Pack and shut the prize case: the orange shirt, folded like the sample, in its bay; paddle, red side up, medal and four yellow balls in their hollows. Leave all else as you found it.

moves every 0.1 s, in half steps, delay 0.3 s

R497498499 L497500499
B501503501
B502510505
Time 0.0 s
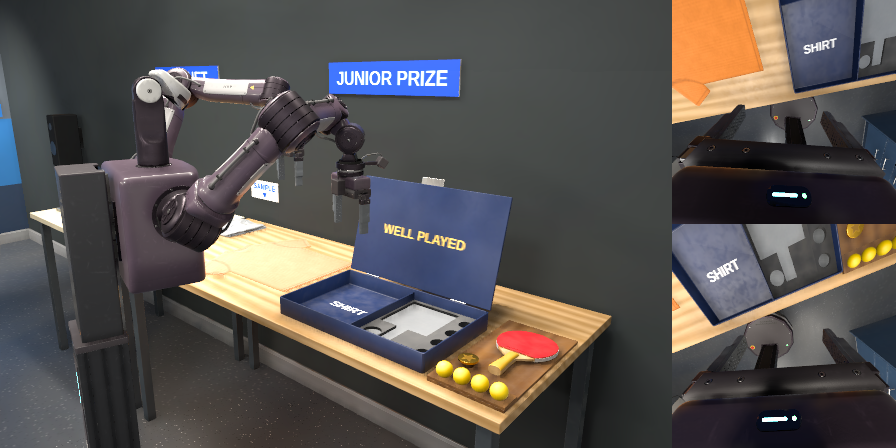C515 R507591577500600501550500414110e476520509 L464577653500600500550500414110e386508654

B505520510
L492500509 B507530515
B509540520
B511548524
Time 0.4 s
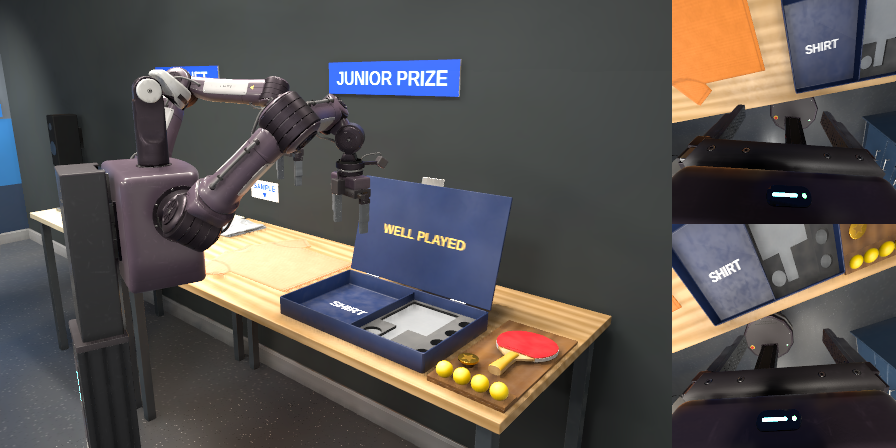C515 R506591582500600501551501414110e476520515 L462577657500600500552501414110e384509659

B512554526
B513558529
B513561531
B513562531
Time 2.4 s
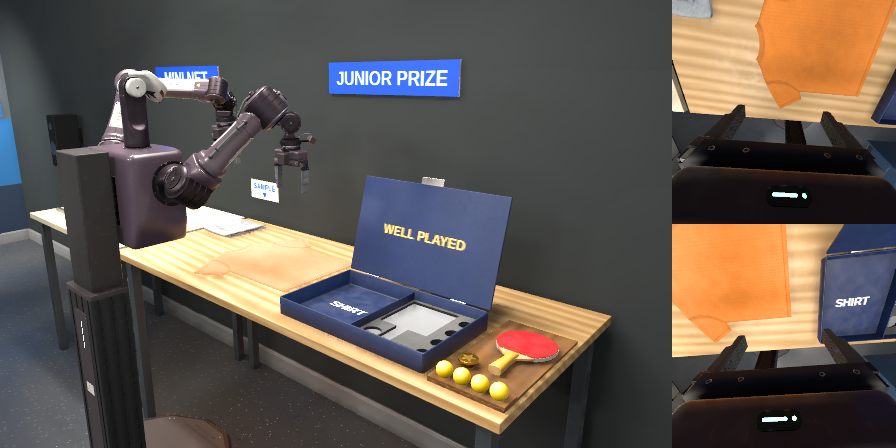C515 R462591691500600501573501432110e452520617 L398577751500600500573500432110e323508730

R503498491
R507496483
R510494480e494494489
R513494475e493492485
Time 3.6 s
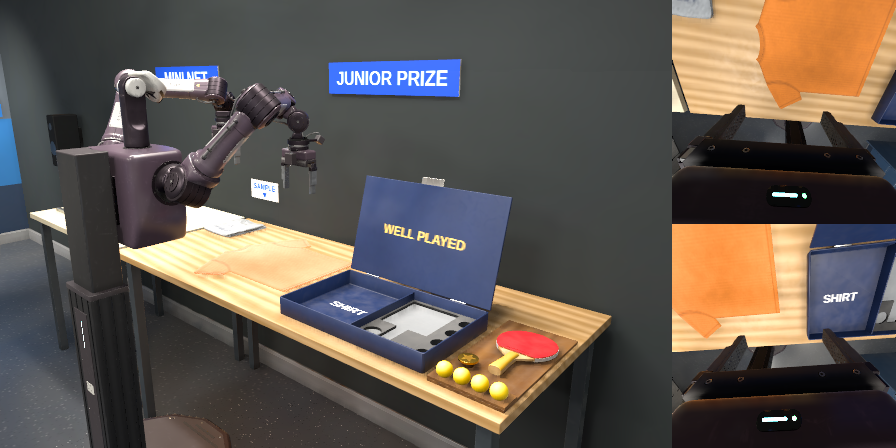C515 R470589676497600501574503432110e448518603 L398577752500600500573500432110e323508731

R504504436506496511500e486506450
R499508437509494514500e485512446
R491514440511494515500e487518445
R483518442512492517500e487522445
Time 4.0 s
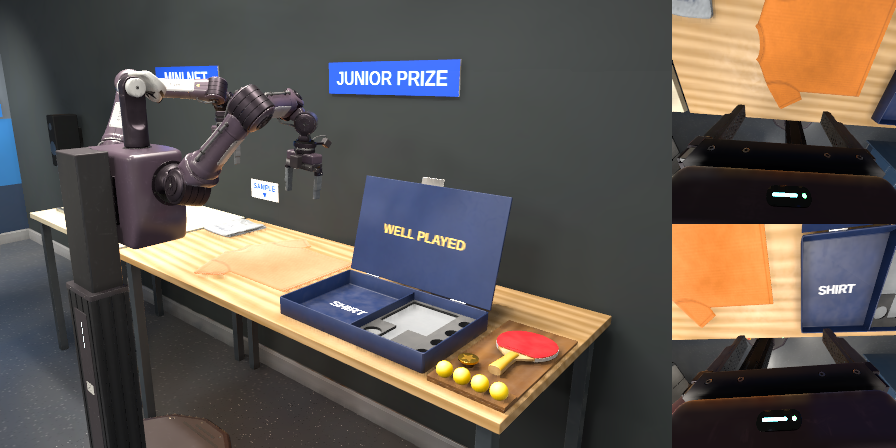C515 R472590662490599505575511434110e445520590 L398577752500600500573500432110e323508731

R475522447514488518500e489526447
R466524454519486521500e489534447
R460526462522484522500e492540450
R457530470524482522500e496544455
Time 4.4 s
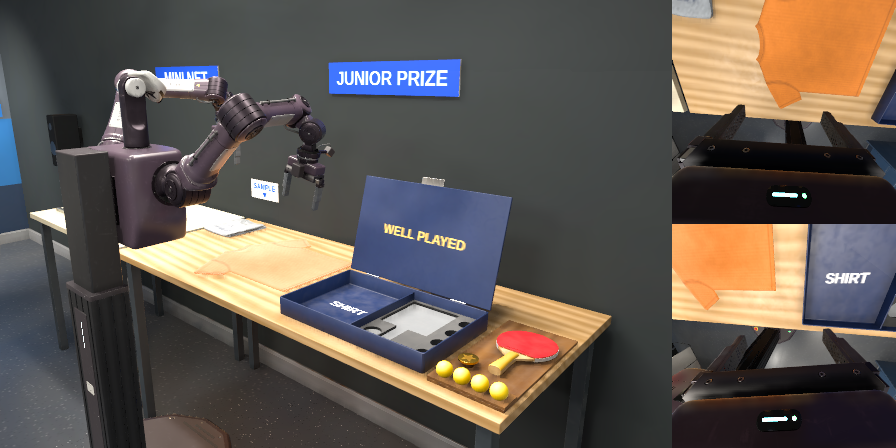C515 R469594649476596514576528441110e442526577 L398577752500600500573500432110e324508731

R454532481526482521500e499550458
R455532489525482519500e503554463
R456532500524482515500e509560468
R461532509524484509500e511564475
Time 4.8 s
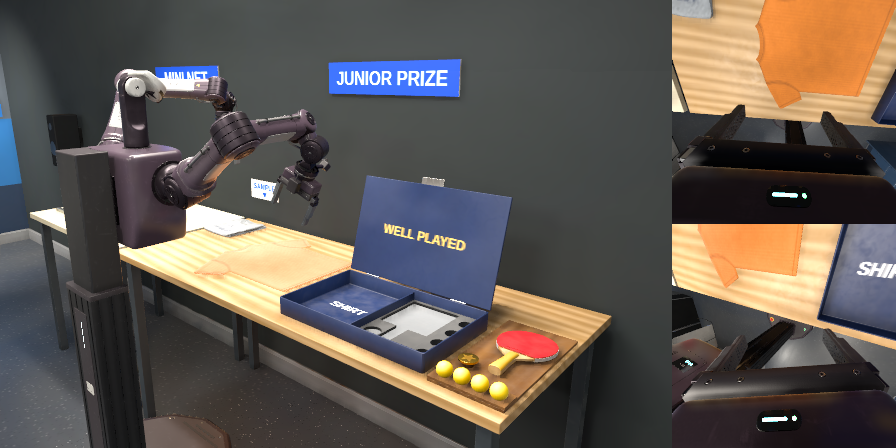C515 R461601643458586528576550459110e440536565 L398577752500600500573500432110e324509731

R463534516523484507500e515566482
R466534526520484504500e522566491
R469534533519484500500e527566500
R468532538516484499500e530564509
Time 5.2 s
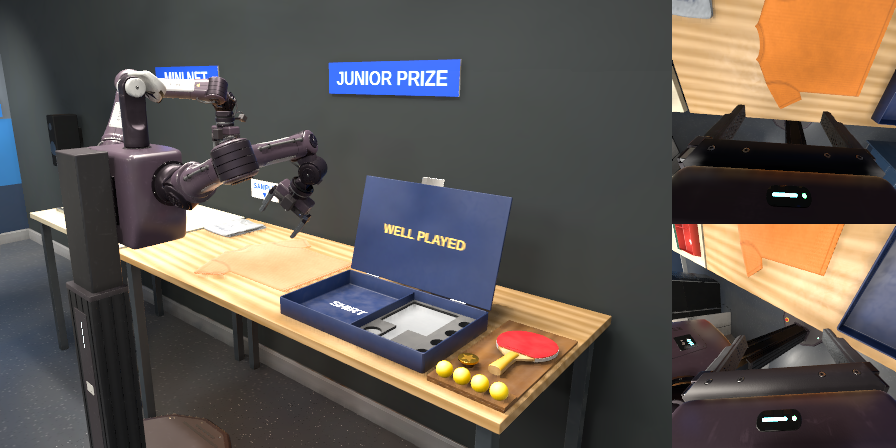C515 R452608644446576537575563480110e441550559 L398577752500600500573500432110e324509731

R465528541515480495500e534560514
R464526543515478493500e536554526
R460524545512476492500e540544531
R460522545510476491500e540534538
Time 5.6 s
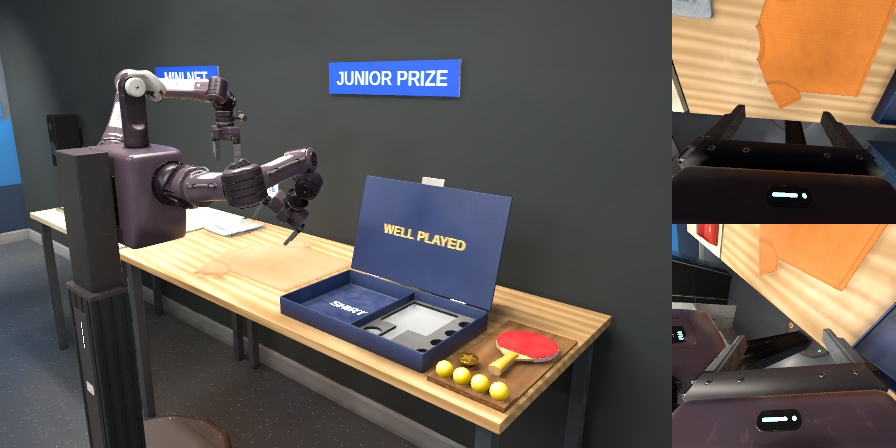C515 R446616653442571539577564499110e447564560 L398577752500600500573500432110e324509731

R459518543509474489500e538530540
R460516538508474487500e536524545
R463516535507472483500e537514549
R467516529506472481500e532498548
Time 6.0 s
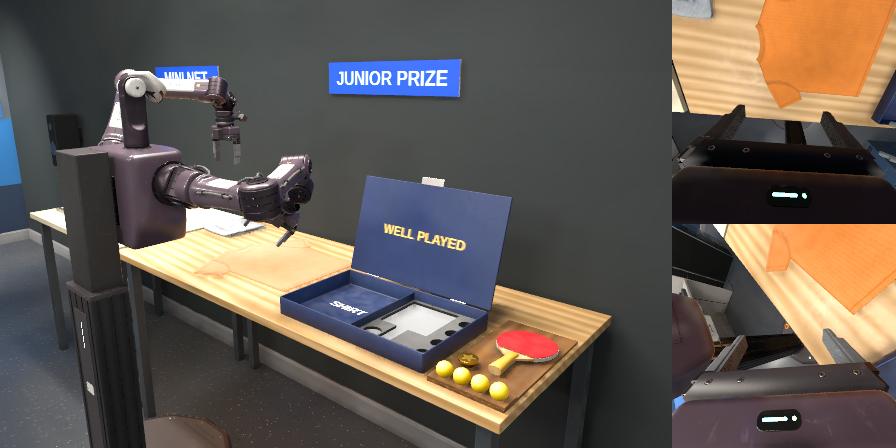C515 R438621663440572533580557519110e455572567 L398577752500600500573500432110e324509731

R472514524504474480500e529490550
R475514519503474478500e526482548
R480514515501474477500e527476550
R487514511500476475500e522472548
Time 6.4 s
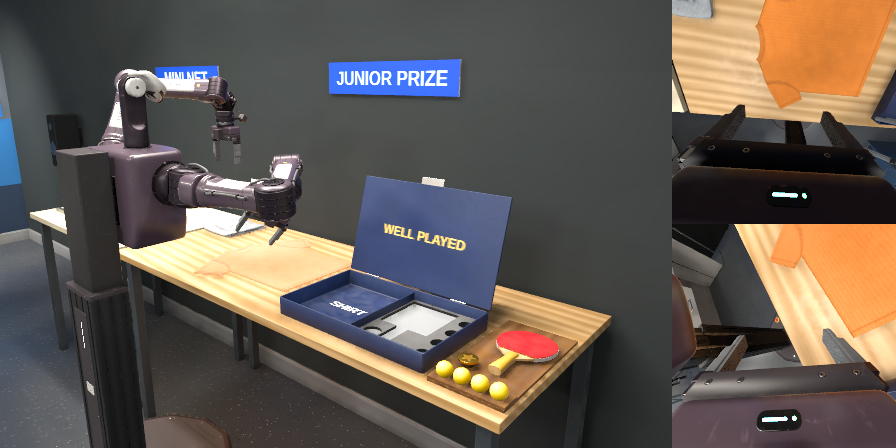C515 R431625669444579524581545538110e463572578 L398577752500600500573500432110e323508731

R494514506498478475500e518466543
R499512503498480475500e513464540
R504512499498482475500e507462535
R510510497498484475500e504458530
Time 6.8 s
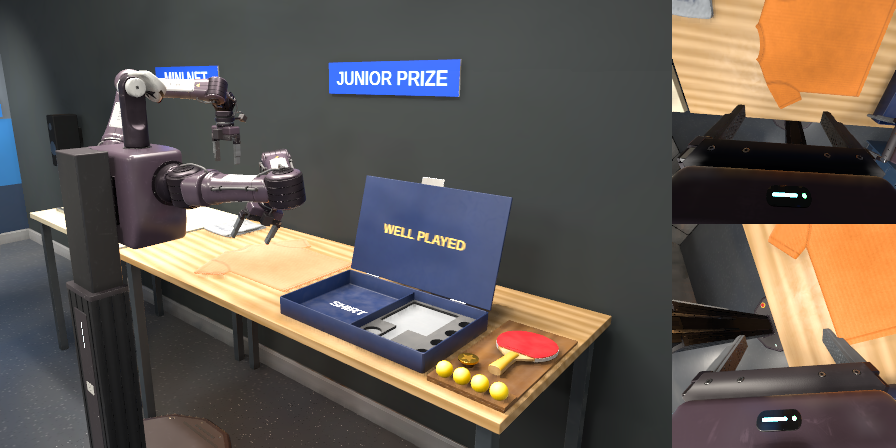C515 R428628672456588515579531553110e467566588 L398577752500600500573500432110e324509731

R515508495496484476500e502460533
R517506494497486478500e499462530
R519506494497488478500e497462524
R520502491495490478500e496460520
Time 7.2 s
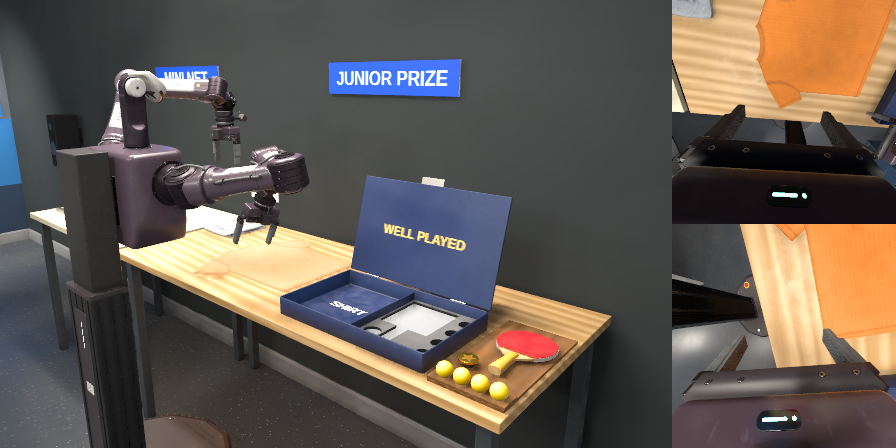C515 R431631672471595508575517563110e468557594 L398577752500600500573500432110e323508731

R520500491496492480500e495468518
R520500491496492482500e493468517
R518500492497492484500e494470513
R517498493498494486500e493476511
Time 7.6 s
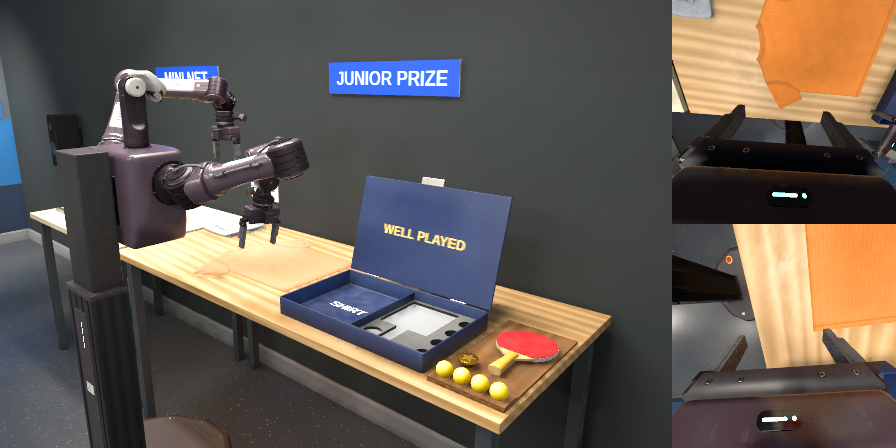C515 R436632670486599503572508569110e467550598 L398578752500600500573500432110e324509731

R515498493498496488500e494480508
R513496494497498490500e495480510
R509496495498498494500e496486508
R505498496499498496500
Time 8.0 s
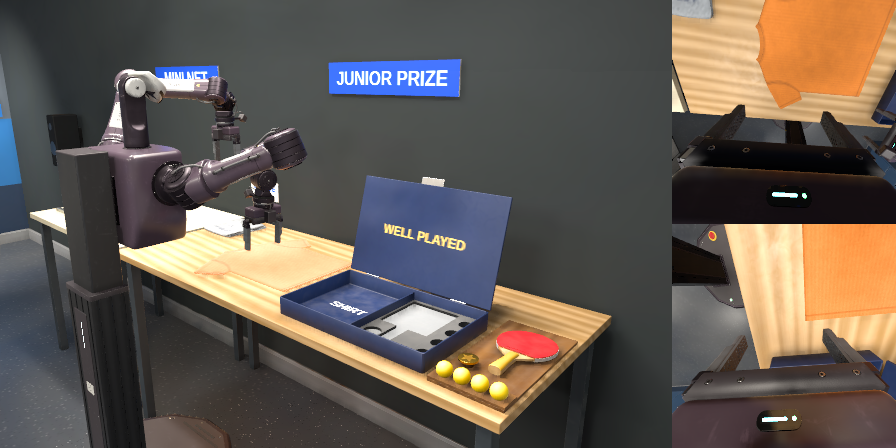C515 R440632669497600501569502572110e465544600 L398577752500600500573500432110e324509730

hold
hold
hold
hold
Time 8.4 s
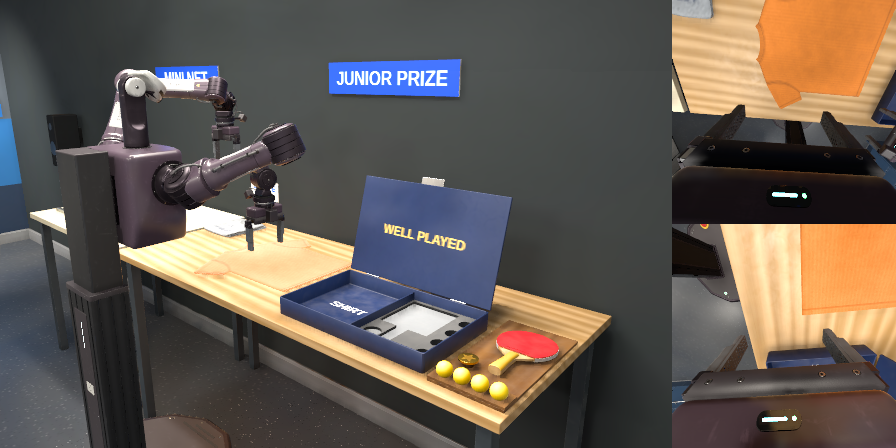C515 R442632668500600500568500573110e465542601 L398577752500600500573500432110e323508731

hold
R496498499
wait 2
R497498499
B506500500
B517500499
B529500498
B535500498
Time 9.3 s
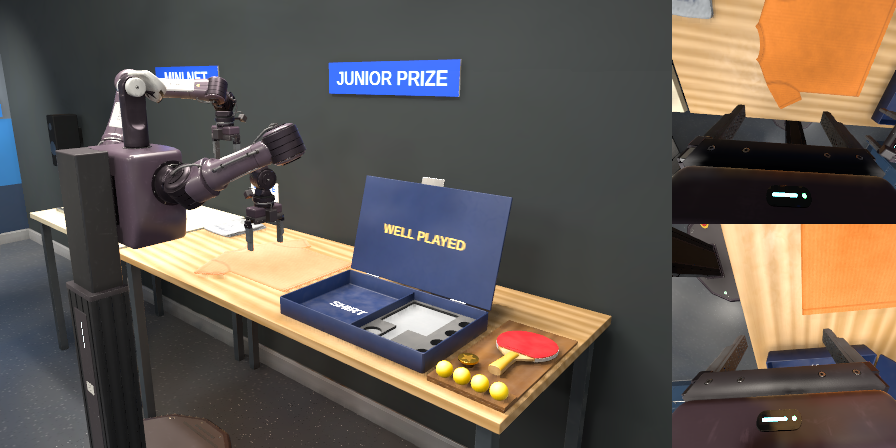C515 R442631668500600500568500573110e465542601 L398577752500600500573500432110e324508731

B535500498
B530500499
B519500499
hold
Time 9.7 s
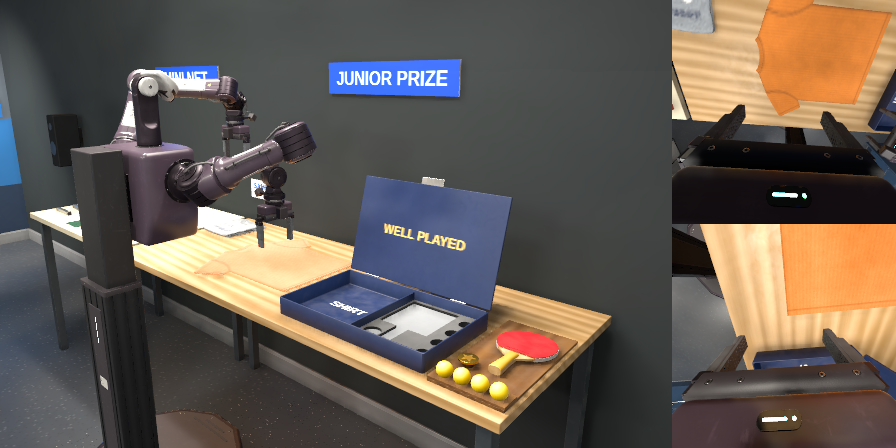C515 R453632679499600499569501573110e474542611 L410578763499600499573500431110e335509742

hold
hold
hold
hold
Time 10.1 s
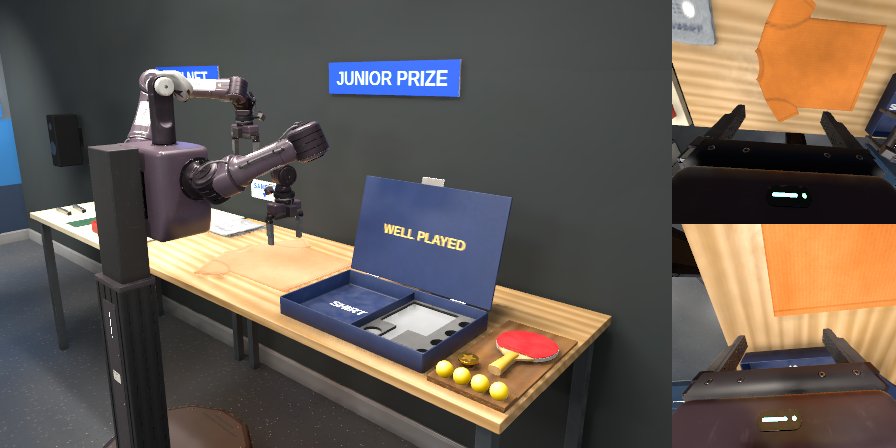C515 R455631681500600500569500572110e478542613 L412577765500600500573500431110e337508745

hold
hold
hold
hold
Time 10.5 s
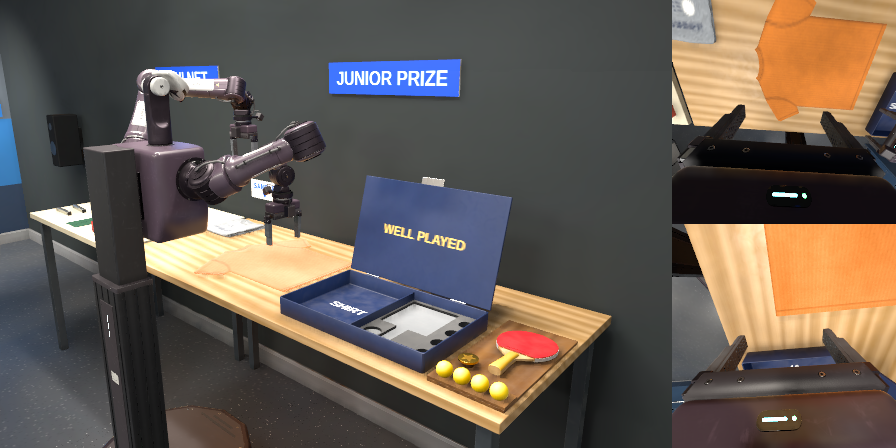C515 R455632681499600500569501572110e478542614 L413578766500600499573500431110e338509745

hold
R498504501500500500460 L491508492500506500460
R498512501500500500460 L486516483500514500460
R497514499500500500460 L480520477500518500460
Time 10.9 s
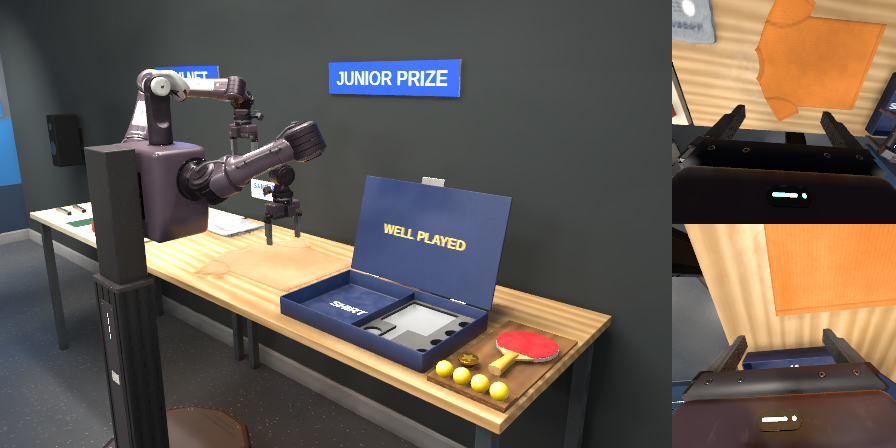C515 R455631681500600500569500572110e478542614 L412577765500600500573500431110e337508745

R496514499 L474522473500520500500
R496516499 L474526471500522500460
R496518499500500500460 L475530468500524500460
R497520499500500500460 L475534468500526500470
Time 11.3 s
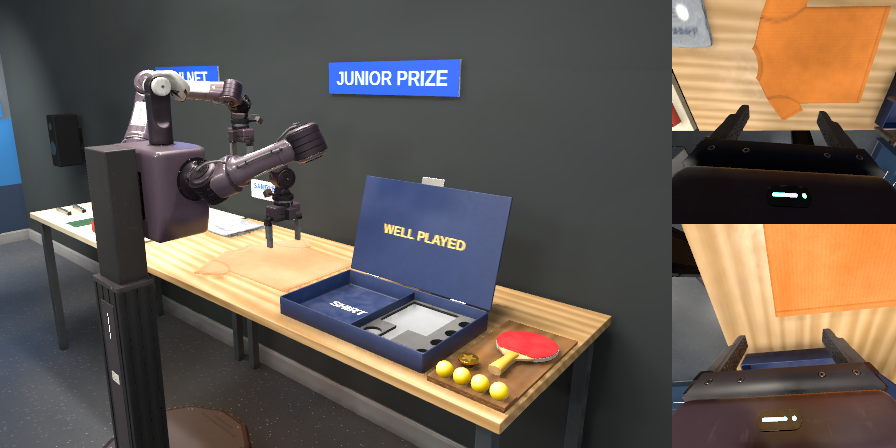C515 R455635681499600500569501572094e478543615 L408582761500600500563500423085e332510748

R499520498500500500470 L473538469499528498500e476510512
R497520499 L472542467497528499500e478514518
R496522499 L470544466498530501500e485526532
R496524501 L470546466500530500500e490528533
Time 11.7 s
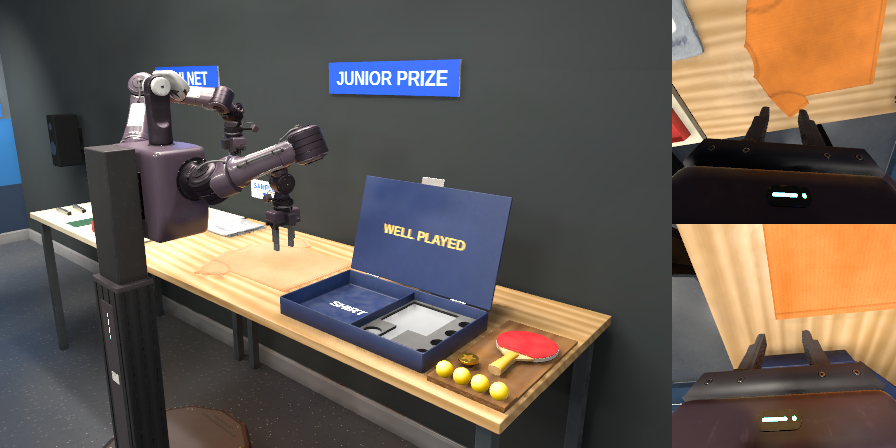C515 R455639681499600500569501572037e479545616 L403590754500600500547500412040e326512751

R498524501 L472550467500532500500e489522525
R497524499 L472554465500532500500e492518520
R497526497 L472556465500532500500e498526526
R497526499501500497500 L472560465500534500500e503534535
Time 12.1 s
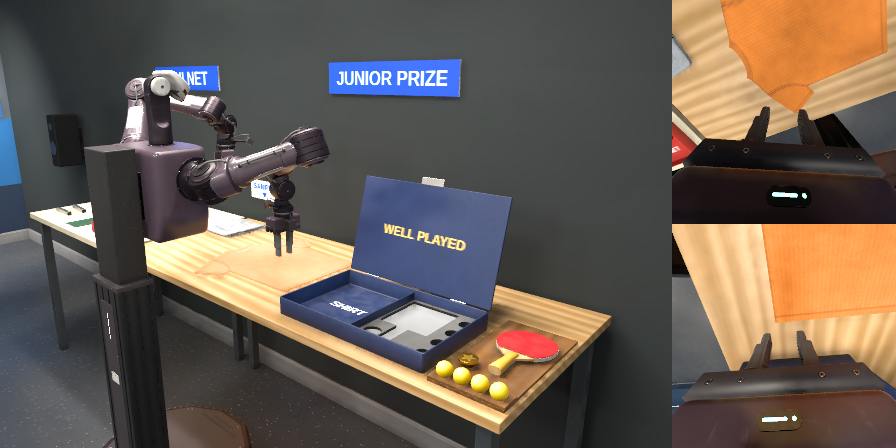C515 R455644681499600500569501572036e480547618 L397600747500600500525500403040e322517757

R497526499 L473562469500534500500e507528527
R497524499e509524508 L474562471500534500500e508520518
R497524499e509528508 L474564471498534501500e514516517
R497526499e509526508 L474564471498532501500e518516517
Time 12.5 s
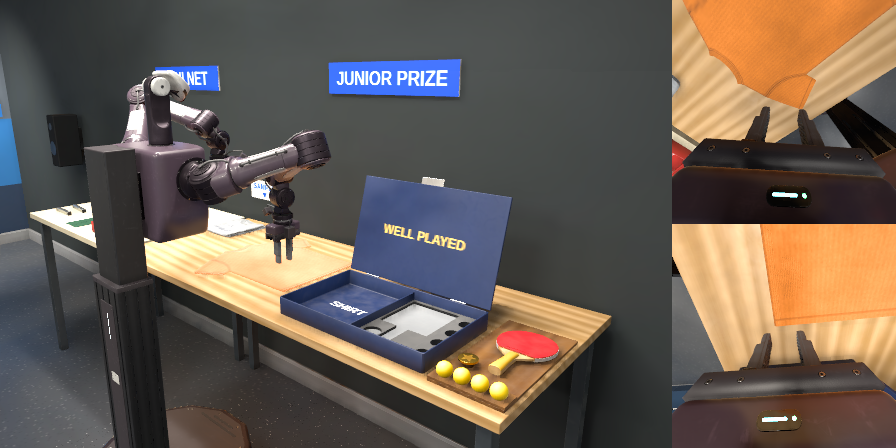C515 R454651681500600500569500572036e481549621 L392614740500600500499500400040e322523762

R497526499e507524508 L474566473500532500500e526516515
R497524499e506524506 L477566474499532498500e530518515
R497524499e506522506 L477564476499532498500e535530522
R497520499 L481556479500526500500e530574547
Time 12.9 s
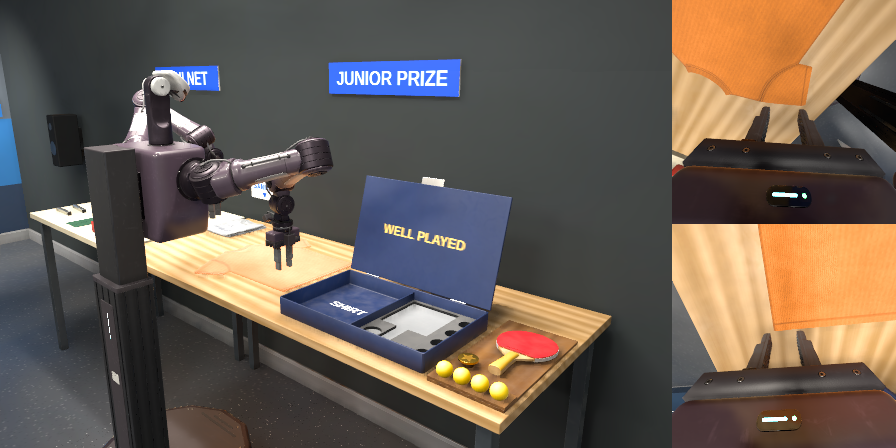C515 R454656681500600500569500572036e483555622 L386628734500600500474500404040e326526766

R496518499 L484550484500518500500e522614560
R496516501 L486550488500516500500e519612551
R496518501 L483558487502518499500e524578530
R497520499e504522505 L484564482502520499500e530550515
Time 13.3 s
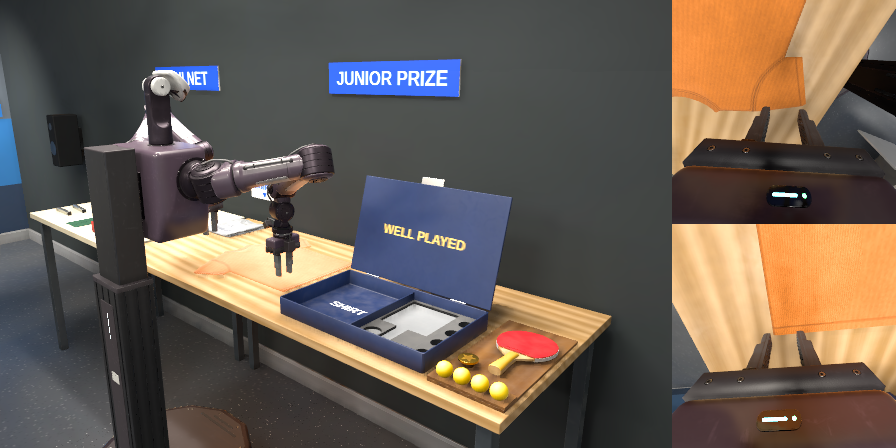C515 R454661681500600500569500573036e484559623 L383641729500600499455499411040e333541775

R499520496e504526501 L484564482500520500500e528540508
R499518498e503522501 L487562485500518500500e525538507
R498516501 L488560489500516500500e523538505
R497514499 L488554489499516498500e520536502
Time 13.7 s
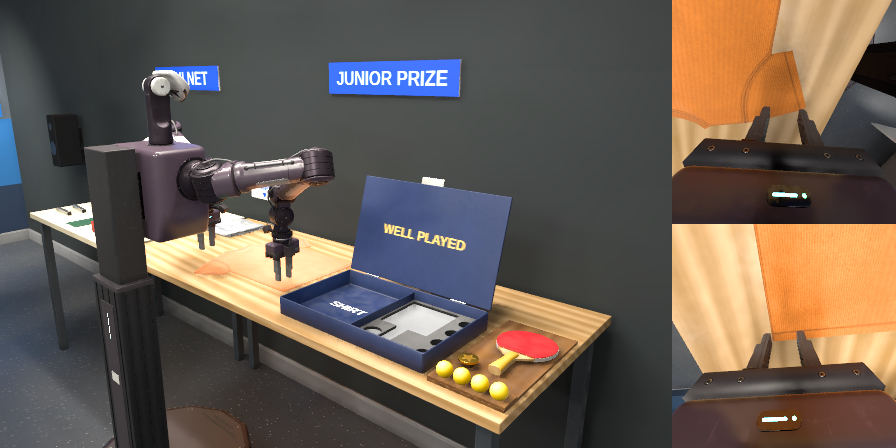C515 R454666681500600500569500573036e485562624 L379655726500600500443500418040e339555779

R497512499 L491548490499514498500
R497510499 L491538492500510500500
L494520496
L497504497500502500500
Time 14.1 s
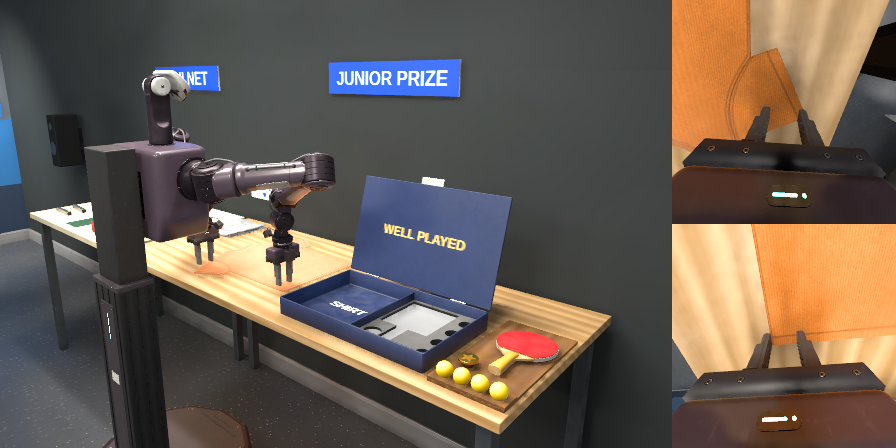C515 R454669681500600500569500572036e485565625 L377668724500600499433500426040e344563779

hold
R497500499
hold
hold
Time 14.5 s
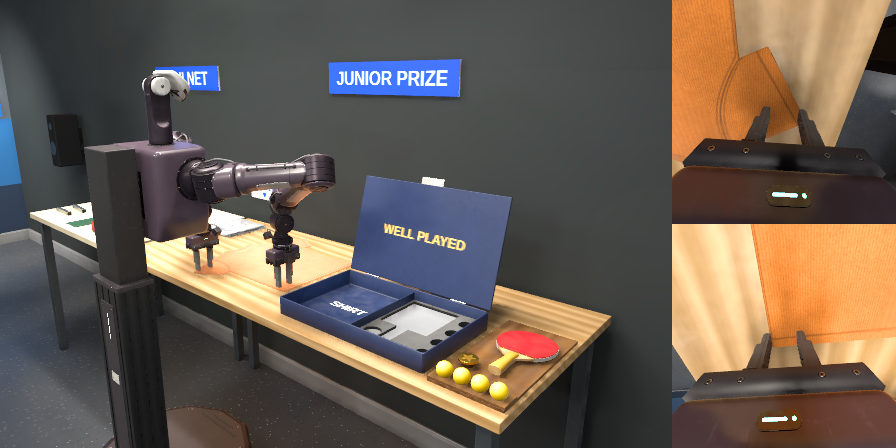C515 R454670681500600500569500572036e485565625 L377670723500600500431499427040e345565779

hold
R498500501
L497498499
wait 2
R500500500 L498502501
R500502500 L498506501
R499506498500498500500 L500508500
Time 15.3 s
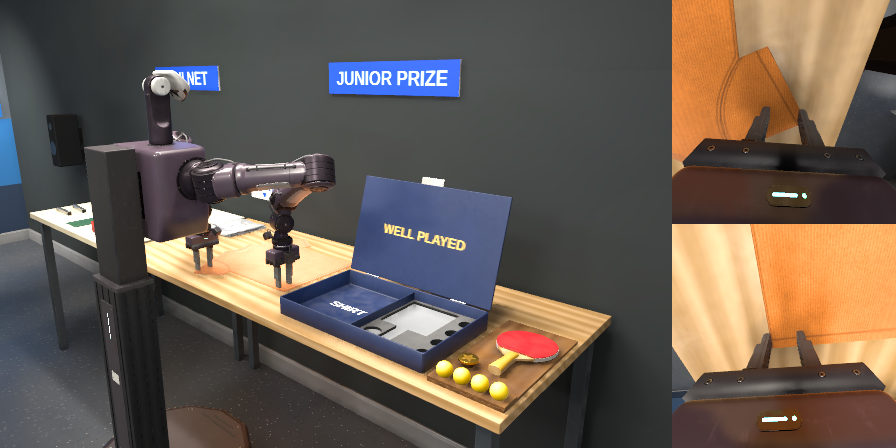C515 R454671681500600500569500572036e485565625 L377670723500600500431499427040e345565779

R499508498e501512497 L500508500501500497500
R500508500e501520497 L498508501
R498506501e501516497 L498508501
R497506499e501508502 L498508501
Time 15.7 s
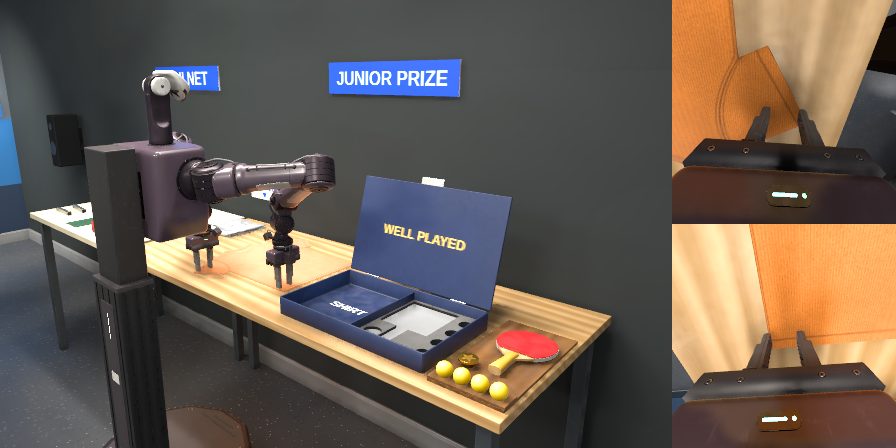C515 R454672681500600500568500573036e485567625 L377671724500600500431500427040e345566779

R500504500e501506502 L498506501e494514502
Le494514502
hold
hold
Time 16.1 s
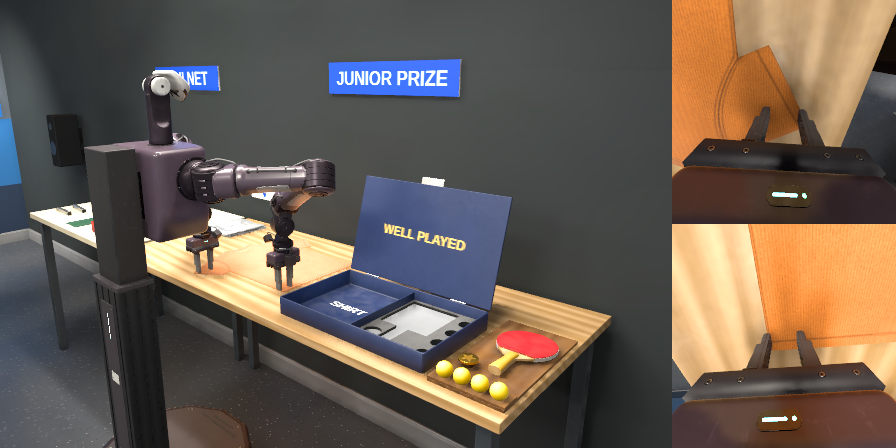C515 R454673681500600500568500573036e485569625 L377673724501600500431500427040e344568780

L498502501
R497502499 L498504501
R497504499
L498504501
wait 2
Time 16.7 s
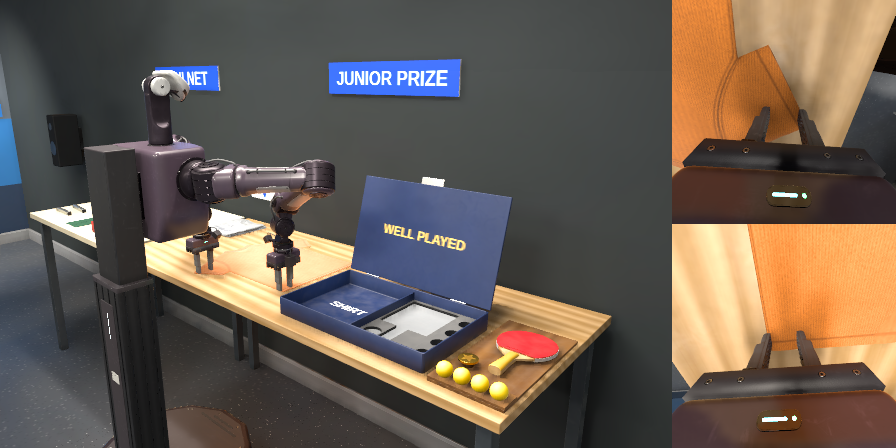C515 R454673681500600500568500573036e485569624 L377673724501600500431500427040e344568780

hold
R500504500500500500496 L498506501502500499495
L501506502
R501504502498500501490 L501504504500500500490
R503504503498500501490 L502504506
R501504502498500501497 L504504505502500499490
R501504502 L504504505502500499495
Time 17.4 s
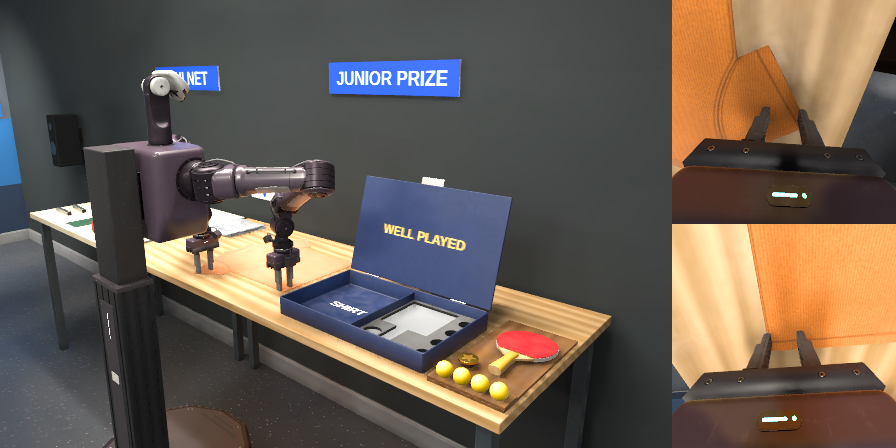C515 R455673682501600500568499573026e485569625 L377673724500600500431500427038e344568780

R503504503501500502494 L504504505502500499492
R503502503 L504504505
R501502504500500500490 L504504505500498500496
R501502502 L504504505
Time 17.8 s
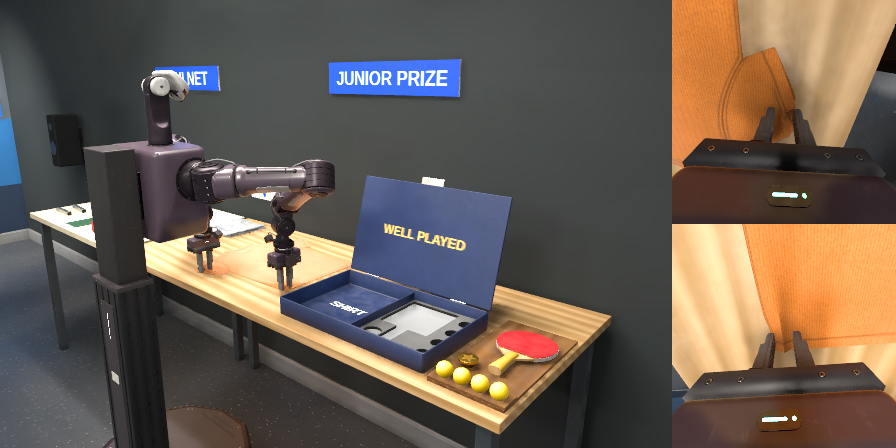C515 R455673682500600500568500573024e485569625 L378673725500600500431500428021e344568780

R501502502500500500497 L502504506502500499495
R501502504 L502504506
R501502504500500500494 L504504505500500500494
R504502505500500500494 L504504507499500498494
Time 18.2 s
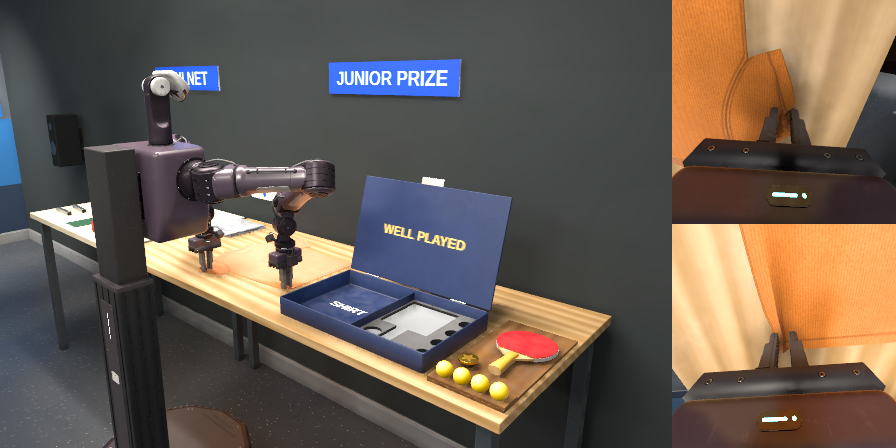C515 R456673683500600500568500573012e485569625 L379673726500600500431500427012e344568780

R504502505 L504504507
hold
hold
R498502501500500500490
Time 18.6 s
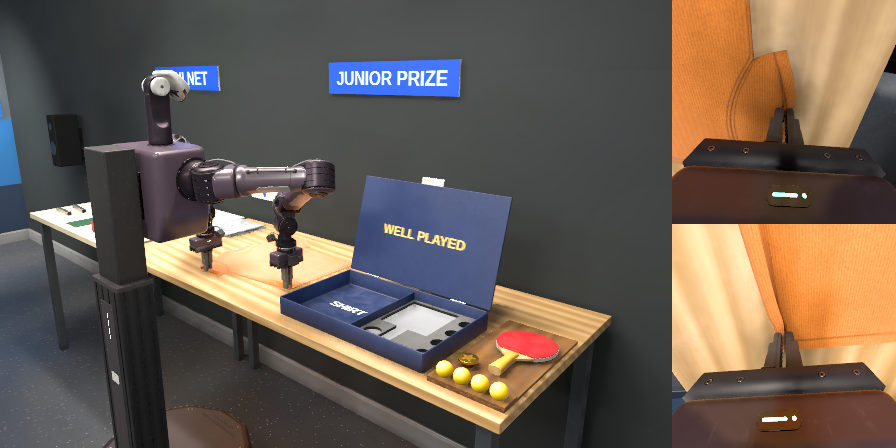C515 R457673684500600500568500573005e485569626 L379673727501600500431500428004e343568780

hold
hold
hold
hold
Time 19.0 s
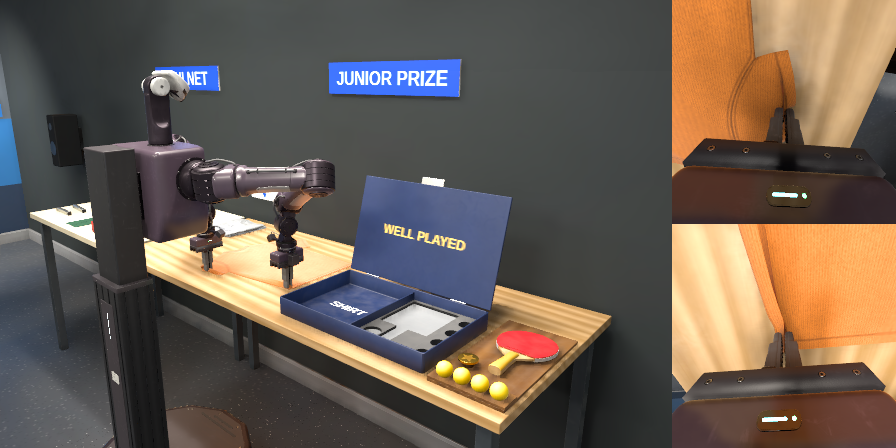C515 R457673684500600500568500573004e485569626 L379673727501600500431500427004e343568780

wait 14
R501496502 L504490505
R501490502 L507478508
R501488504 L509470510
R501488502 L507468510
R501488502 L511464513
R501486504 L514464517
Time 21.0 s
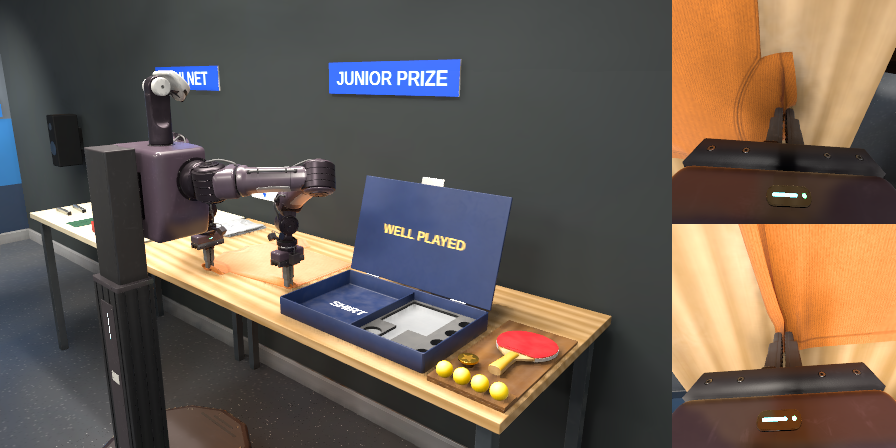C515 R457672685500600500568500573004e485569626 L381669729501600500431500427004e341565780

R504486505497500503500 L517462520499500503500
R506486506493500504500 L519462521496500506500
R506486506492500507500 L523462524494500506500
R507486508492500509500 L526462527494500506500e498472494
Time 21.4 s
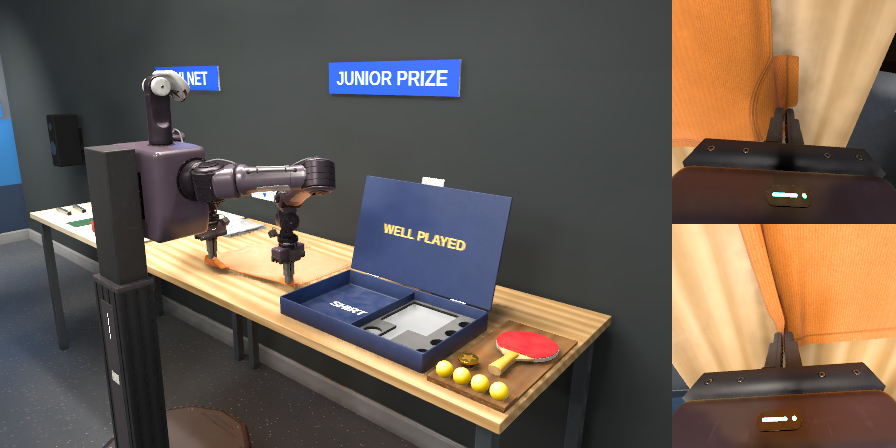C515 R458669686499600499568501573004e485567626 L384661732500600500431500427004e338560780

R507486508492500509500 L527460531494500506500
R507486508490500507500 L529462533494500506500
R507486510490500507500 L532466534494500506500
R509486510490500509500 L533470536494500506500
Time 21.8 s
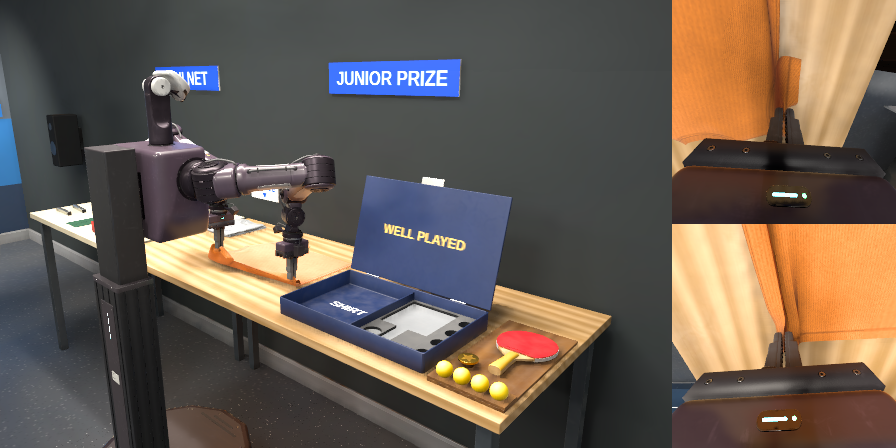C515 R460666688493600493568510573004e485566629 L390653739495600495431493428004e337554779

R509488510490500509500 L533472538494500506500e525470488
R509490510490500509500 L536476539494500506500e534464483
R509494510490500509500e493488542 L538492538494500506500
R509498510490500507500e493486542 L536508539494500506500
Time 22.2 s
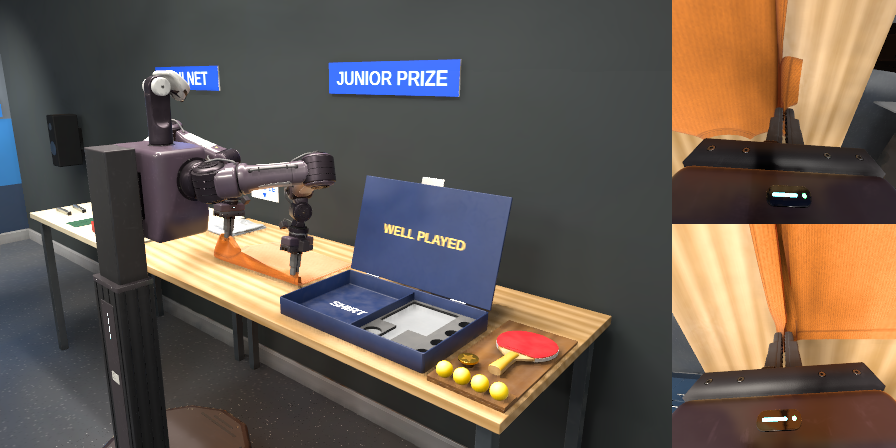C515 R462664690486598486567520572004e485565634 L398646747490599489432485428004e340550777

R508500512490500507500e491492545 L534518540494500506500
R508504512490500509500e491494543 L533520538494500506500
R509504510490500509500e491500543 L531522536494500506500
R507504508490500507500 L529526533494500506500
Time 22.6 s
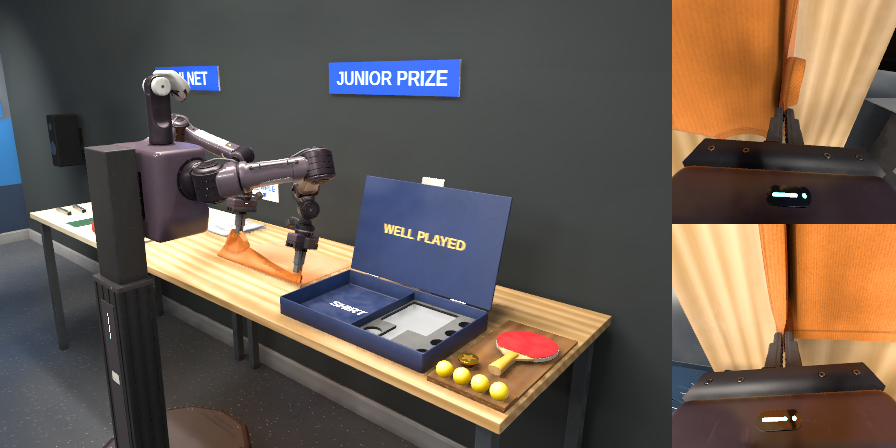C515 R465663693480596479565529570004e484562642 L406647755485598484433478429004e349549775

R506506506492500507500 L528530529495500504500
R506508506492500509500e486502542 L526532527495500504500
R504508507492500509500e485500545 L521534525494500506500
R504508507492500507500e482504548 L519534521496500506500
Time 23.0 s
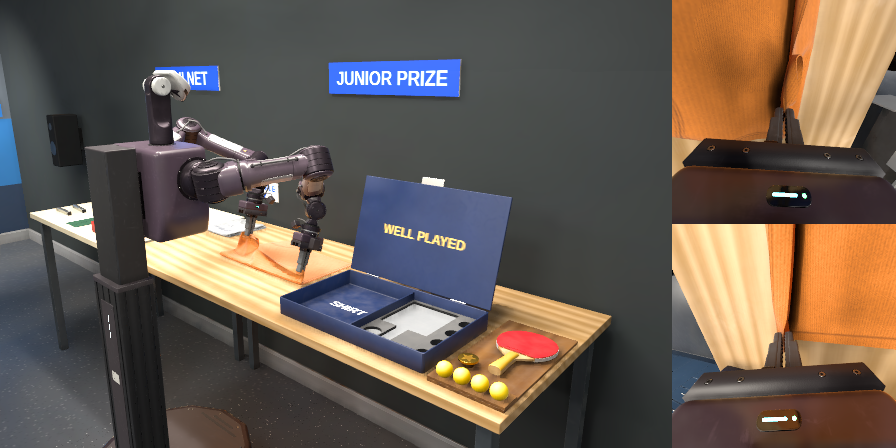C515 R467664695474592472563538567004e482563650 L414653763480596479434471431004e359553772

R503510503492500507500 L517534520495500504500
R503510503494500506500 L514534517495500504500
R501508502493500504500 L513530513497500503500
R501508502493500504500 L509530510497500503500
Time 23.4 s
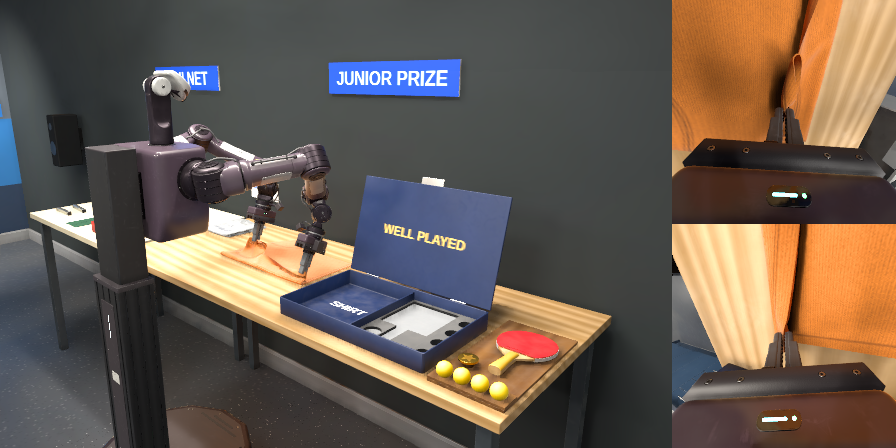C515 R468667697468589466561546565004e479563658 L419661768476594474436465432004e370560768

R501508502496500506500 L505526509497500503500
R501506502497500505500 L504522507497500503500
L501512504
R497500497498500501500
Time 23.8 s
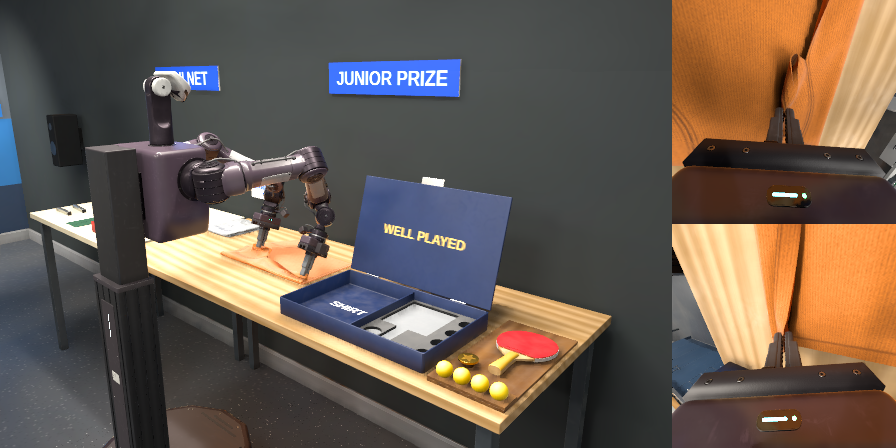C515 R469669698464586463558552563004e477566663 L421667771473592471437461433004e378567763

hold
hold
hold
hold
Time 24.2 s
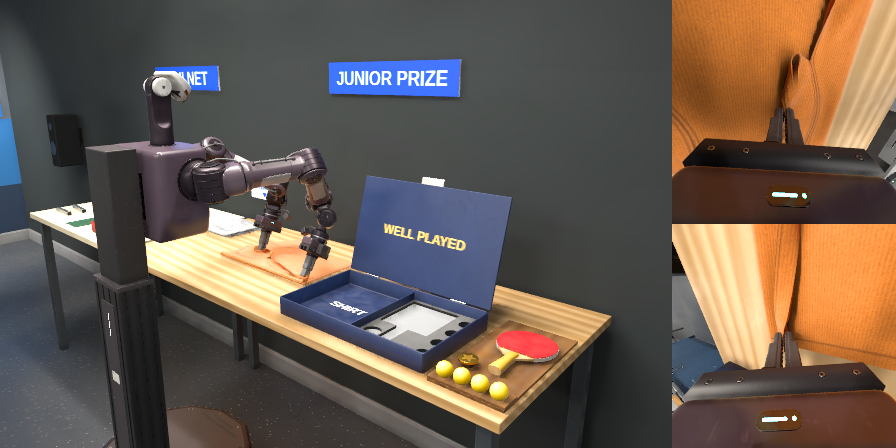C515 R469669698463585462558553562004e476567665 L422669772473592471437460434004e380569761

hold
L494500496
hold
L495498497
R497498499
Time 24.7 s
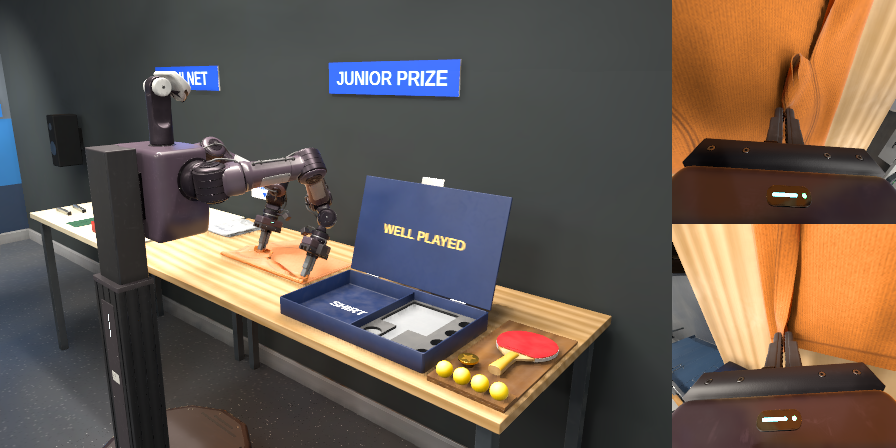C515 R469669698463585462558553562004e476567665 L422669772473592471437460434004e379569762

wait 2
R497496497500500500518 L495498497500500500518
hold
R500496500501500497500 L497496499502500499500
R501496502503500497500 L501496502503500497500
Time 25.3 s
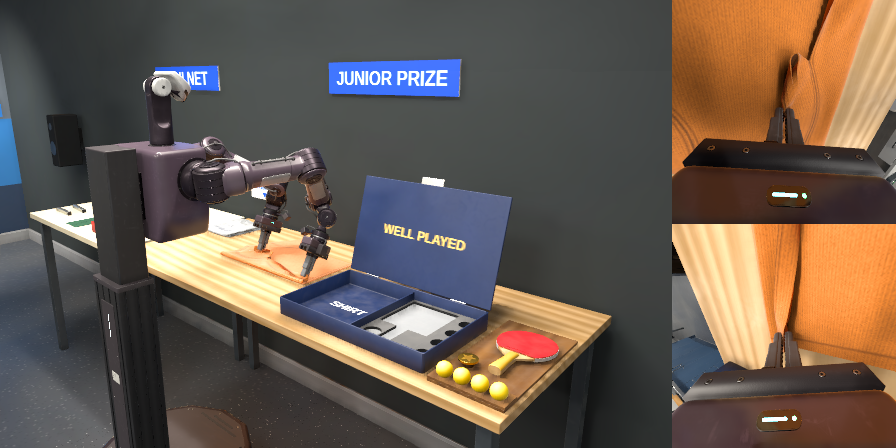C515 R469669698463585462558553562004e476567664 L422669772473592471437460434004e379569762

R504496505505500496500 L502496506504500494500
R507498508506498494500 L504498507504500494500
R510498511508500491500 L507500510506500494500
R513498515510500491500 L510500511508500493500
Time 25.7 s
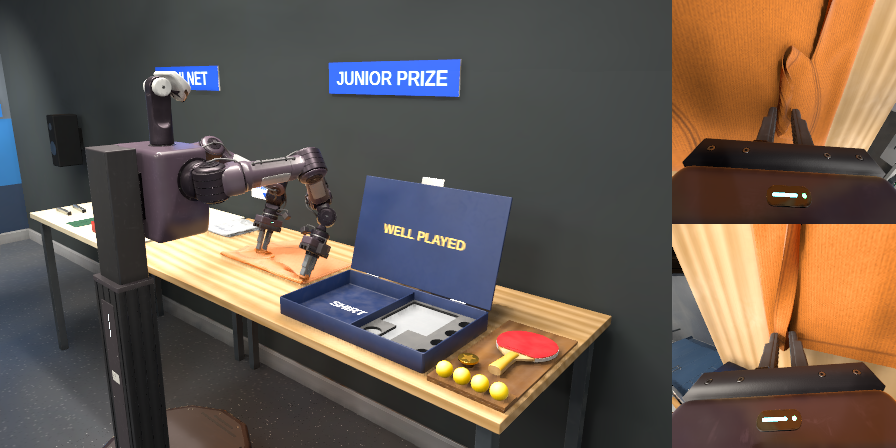C515 R470669698465586464559550563022e477566663 L423669773474593473436463433022e378568763

R514498517513500489500 L511498513510500491500
R514498517513500487500 L514496517511500490500
R516494518513500487500 L514496517511498490500
R518490522515500487500 L516494516510500491500
